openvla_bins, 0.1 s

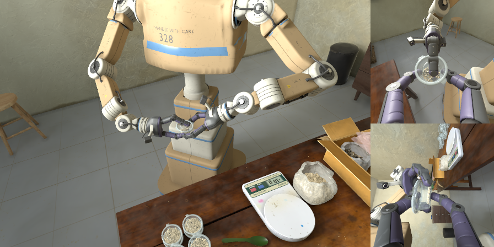R 5 26 852, 97 12 -18, 3 75 66, 18, tips 0 -32 146, 0 3 145. L 4 19 841, -79 34 52, 20 -65 73, 40, tips 0 27 146, 0 -29 146. Camera 1458, -10 -76 -65

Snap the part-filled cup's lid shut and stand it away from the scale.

128 128 128 128 128 128 7 128 128 128 128 128 128 128 128 128 128 128 128 50 128 128 128 128 128 128
